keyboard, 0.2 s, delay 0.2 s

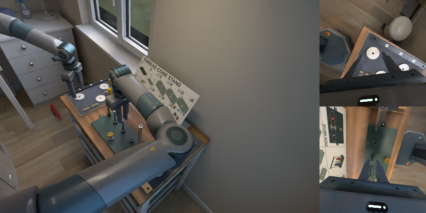R -97 669 537, 0 100 0, -73 0 -69, 22. L -397 739 772, 0 100 0, 17 0 99, 71. Base. Camera 798, 9 72 69, 99 -13 0

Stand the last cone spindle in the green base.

R> d16 r2 s47
